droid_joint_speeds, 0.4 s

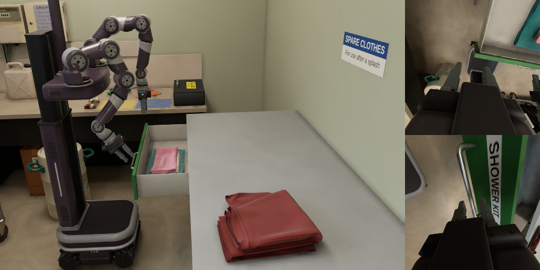R joints -28 78 67 78 17 -78 -71, 250 -161 716, 61 0 -79, 79 -1 61, 34. L joints 0 44 31 118 -1 -13 2, 305 189 857, -1 0 -100, 2 -100 0, 50. Torso joints 808. Base. Camera 575 -1866 1534, 3 92 -38, 100 -4 -2

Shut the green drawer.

[0.00, 0.00, 0.00, 0.00, 0.00, 0.00, 0.00, 0.64, -0.01, 0.00, 0.00, 0.00, 0.00, 0.00, 0.01, 0.46, 0.000, 0.000, 0.000, 0.000]
